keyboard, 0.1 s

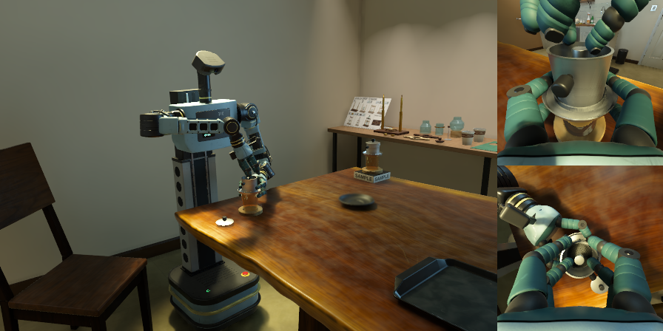R -5 436 1573, 35 93 12, 33 -1 -94, 21, tips 19 -19 131, 19 19 131, -19 19 131, -19 -19 131. L -20 513 1567, -35 10 -93, -93 0 35, 56, tips 19 36 131, 19 -37 131, -19 -40 131, -19 40 131. Base. Camera 609, -1 25 97, 100 5 0

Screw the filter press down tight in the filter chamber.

R> a2 f2 w2 q10 L> x15
